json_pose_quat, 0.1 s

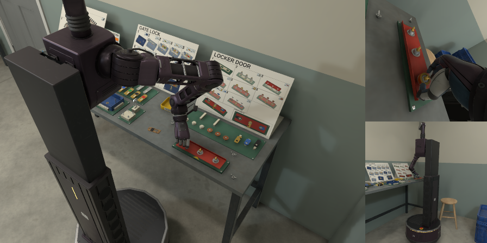R 288 -228 823, 1 0 -100, -69 -72 0, 18, tips 14 18 91, 14 61 92, 5 36 62, -8 34 55, -18 33 50. Base. Camera -446 -742 1803, 59 43 -68, 59 -81 0
{"arm": {"position": [0.288, -0.228, 0.823], "rotation": [0.001, 0.928, -0.372, 0.003], "gripper": 0.018, "thumb": [0.014, 0.018, 0.091], "index": [0.014, 0.061, 0.092], "middle": [0.005, 0.036, 0.062], "ring": [-0.008, 0.034, 0.055], "little": [-0.018, 0.033, 0.050]}, "base": [0.000, 0.000, 0.000]}

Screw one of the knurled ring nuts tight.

{"arm": {"position": [0.288, -0.227, 0.823], "rotation": [0.000, 0.940, -0.341, 0.001], "ring": [-0.009, 0.033, 0.055], "little": [-0.017, 0.033, 0.050]}}
